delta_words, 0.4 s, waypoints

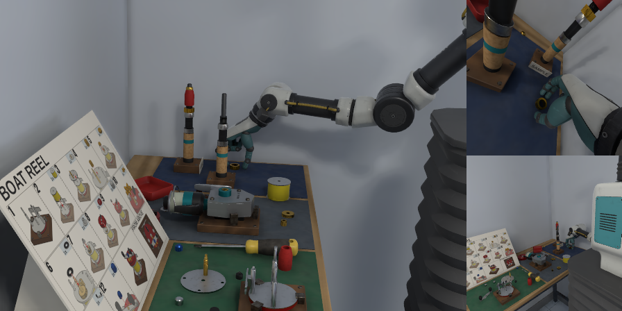R 26 517 1531, 0 100 0, -97 0 23, 39, tips 15 20 124, 24 74 125, 6 74 125, -10 40 66, -21 40 59. Base. Camera 1334, 1 31 95, 100 -4 0

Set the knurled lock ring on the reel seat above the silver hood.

R down 1 cw 1 close 9t500505500i500497500m501495500r500500500l500500500 B500500500
